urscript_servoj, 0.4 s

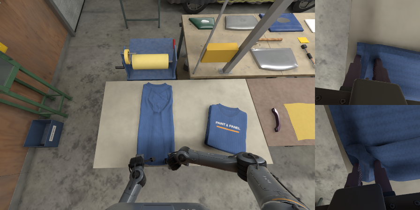R joints 23 28 -93 90 -38 -55 34, 166 -92 17, 0 0 -100, 100 2 0, 26. L joints -34 -6 -20 93 32 -58 78, 159 113 17, 0 0 -100, 100 3 0, 26. Torso joints 693. Base. Head 0 69. Camera 216 0 980, 36 0 -93, 0 -100 0
servoj([0.3934, 0.4917, -1.6315, 1.5738, -0.6636, -0.9526, 0.6020]) # right
rq_move(184) # right
servoj([-0.5921, -0.1102, -0.3545, 1.6218, 0.5507, -1.0142, 1.3575]) # left
rq_move(185) # left
set_torso([0.693])
set_base([0.000, 0.000, 0.0000])
set_head([-0.0003, 1.2008])

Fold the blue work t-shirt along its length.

servoj([0.3982, 0.4889, -1.6254, 1.5615, -0.6682, -0.9424, 0.5974]) # right
rq_move(211) # right
servoj([-0.5873, -0.1129, -0.3476, 1.6156, 0.5411, -1.0041, 1.3601]) # left
rq_move(217) # left
